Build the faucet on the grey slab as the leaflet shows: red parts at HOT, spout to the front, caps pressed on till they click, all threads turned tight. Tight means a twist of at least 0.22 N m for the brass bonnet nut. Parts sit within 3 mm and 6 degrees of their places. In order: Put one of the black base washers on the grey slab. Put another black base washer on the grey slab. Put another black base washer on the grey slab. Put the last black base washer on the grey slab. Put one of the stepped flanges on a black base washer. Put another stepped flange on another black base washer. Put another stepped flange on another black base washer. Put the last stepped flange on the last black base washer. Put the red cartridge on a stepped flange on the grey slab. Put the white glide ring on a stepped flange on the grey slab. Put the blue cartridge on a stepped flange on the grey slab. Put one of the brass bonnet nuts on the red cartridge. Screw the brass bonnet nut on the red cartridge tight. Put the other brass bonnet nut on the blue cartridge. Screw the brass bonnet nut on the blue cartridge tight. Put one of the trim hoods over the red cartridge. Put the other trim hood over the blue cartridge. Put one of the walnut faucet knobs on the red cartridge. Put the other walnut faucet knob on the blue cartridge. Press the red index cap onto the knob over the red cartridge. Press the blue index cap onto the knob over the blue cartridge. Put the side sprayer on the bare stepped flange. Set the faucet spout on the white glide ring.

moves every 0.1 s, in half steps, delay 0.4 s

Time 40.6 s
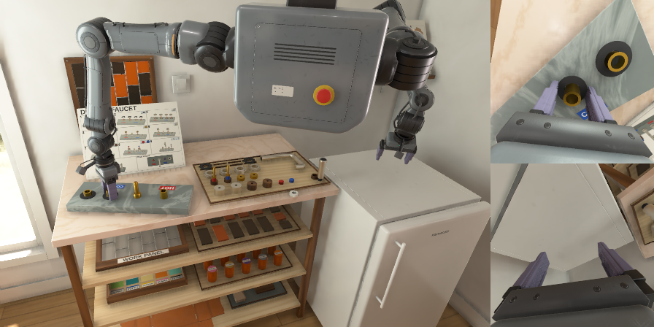C528 R648647536511589545403500524094e613521538 L379683513500600499437501577053e397539502

hold
hold
hold
L500500500500500500512
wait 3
L500492500
L500468500
L507452508500504500500
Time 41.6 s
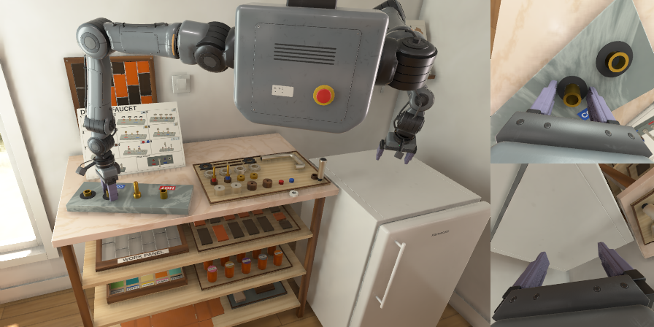C528 R648647536511589545403500524094e613521538 L379683513500600499437500578064e397540502

L527452529500512500500
L551466550500518500500
L569484565500522500500
L576496573500522500500
L577500577499520498500
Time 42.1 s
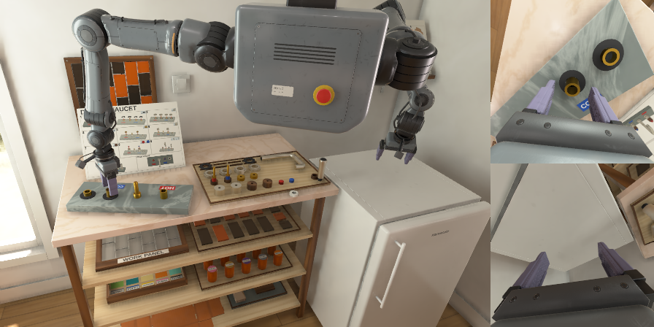C528 R648647535511589545403500524094e613521538 L380675515500600499439500579064e396534499

L576500575499520498500
L576500575500522500500
L576500575500522500500
L580502572500520500500
L581500572500520500500
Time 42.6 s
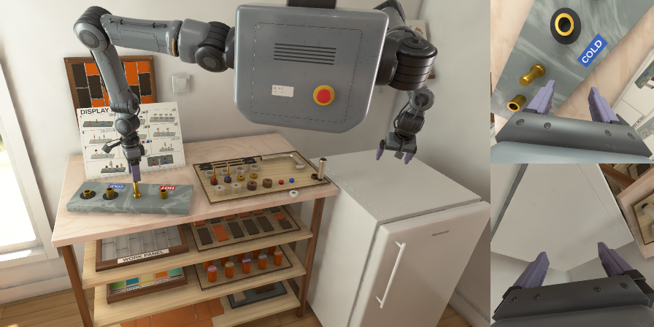C528 R648647536511588545403500524094e613521538 L400672534500600500456501590064e397534501

L583500569500522500500
L584500566500522500500
L587500563500520500500
L588500561500520500500
L590502558500522500500e537542559
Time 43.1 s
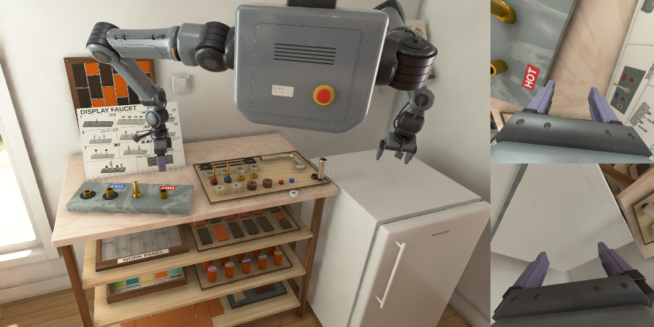C528 R648647536511589545403500524094e613521538 L422672554500600500475500597064e399545510

L593502555500522500500
L595500554502520499500
L595500548500520500500
L595500544500520500500
L600500544500520500500
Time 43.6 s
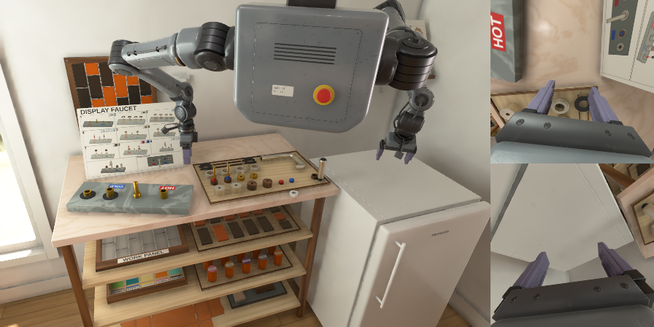C528 R648647536511589545403500524094e613521538 L444672570500600499494501600064e407558525

L599500542500522500500
L599498542500522500500
L598500540500520500500e578516556
L600502540500520500500
L600502540500522500500
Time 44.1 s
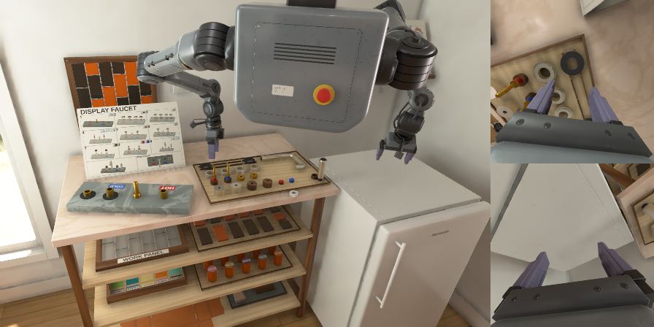C528 R648647536511589545403500524094e613521538 L474672584500600499516501599064e422569541

L594508535502520499500
L578522530502518499500
L556534523500514500500
L530540515
L510536505
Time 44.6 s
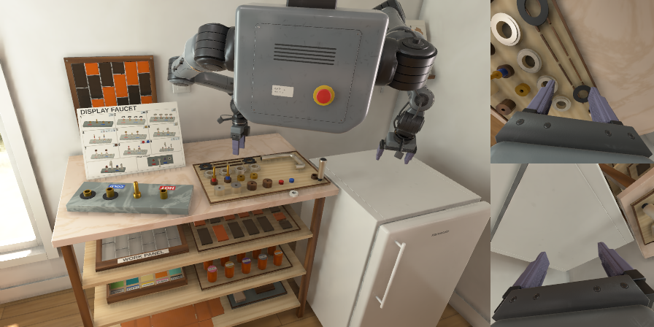C528 R648647536511588545403500524094e613521538 L499672595500600499534501594064e445574556

hold
L498504501
hold
hold
L499512498
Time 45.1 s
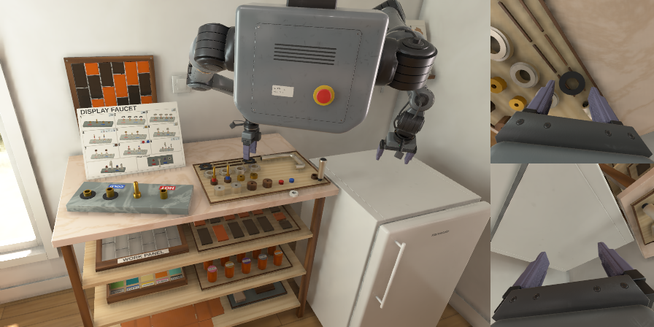C528 R648647535511589545403500524094e613521538 L513681600500600499543501590064e461579559

L500524500
L500526500
L501520502501500502460
L501512502501500502460
L500506500500500500460
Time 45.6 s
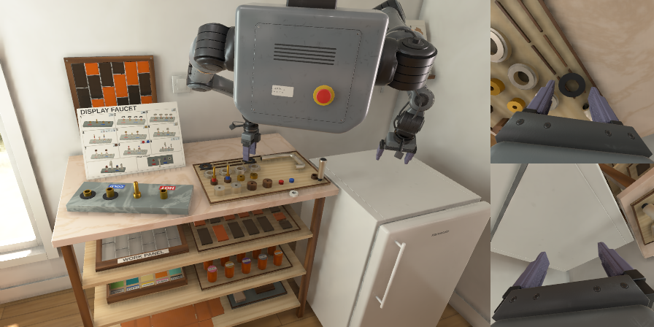C528 R648647536511588545403500524094e613521538 L512683600500600499543500590064e462579559

hold
hold
L500500500500500500460
L500500500500500500490
L500500500500500500490
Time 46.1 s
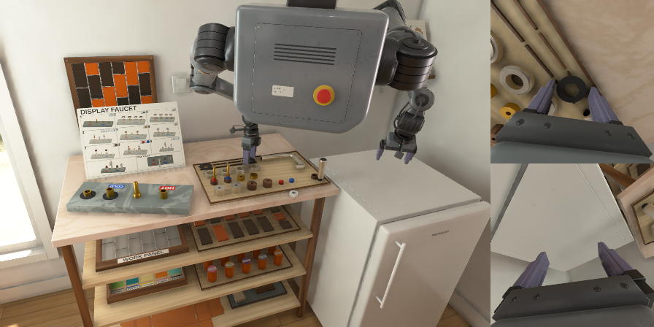C528 R648647536511589545403500524094e613521538 L512687600500600500543500590063e464581559

L500500500500500500490
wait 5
L497474497500498500500
L493446492500494500500
L481426481500486500500
L467418465500480500500
L450434445500478500500
L437454433500478500500e411466473
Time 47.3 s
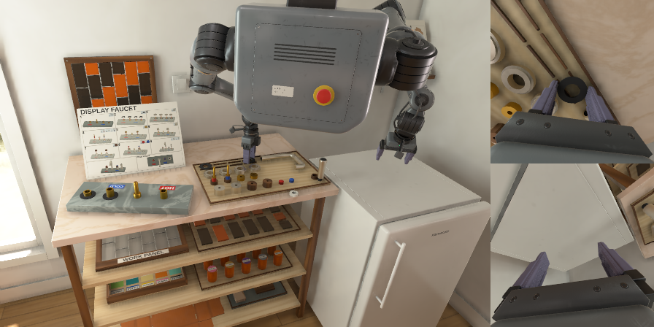C528 R648647535511589545403500524094e613521538 L512685600500600500543500590054e463581559

L431476422497476499500e413462468
L428488419497476499500e416470457
L427496415498478501500
L427498417498478501500
L428498419500476500500
